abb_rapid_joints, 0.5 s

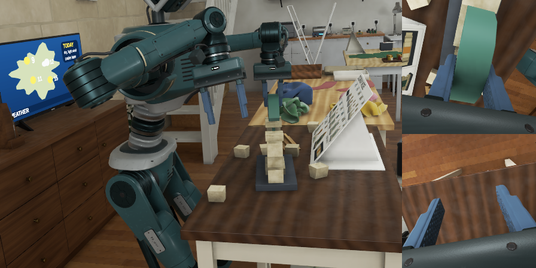R joints 101 89 -76 138 -87 108 -42, 304 -365 289, 18 -19 -96, -98 -1 -19, 66. L joints 92 27 -83 116 96 -96 9, 356 53 231, 0 0 -100, -99 -15 0, 31. Torso joints 415. Base. Camera 522 -1350 522, -27 93 -26, 96 26 -7
T_ROB_R: MoveAbsJ [100.7,88.9,-75.6,138.1,-86.7,107.7,-42.3], vmax, fine, tool0;
T_ROB_R: g_MoveTo 65.6;
T_ROB_L: MoveAbsJ [92.3,26.8,-82.8,116.1,95.7,-96.5,8.5], vmax, fine, tool0;
T_ROB_L: g_MoveTo 31.5;
Set_torso [414.7];
Set_base [0.0,0.0,0.0];

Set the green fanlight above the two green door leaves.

T_ROB_R: MoveAbsJ [100.7,89.0,-75.7,138.1,-86.7,107.7,-42.4], vmax, fine, tool0;
T_ROB_L: MoveAbsJ [92.2,25.1,-82.9,115.3,95.1,-96.3,8.2], vmax, fine, tool0;
T_ROB_L: g_MoveTo 23.3;
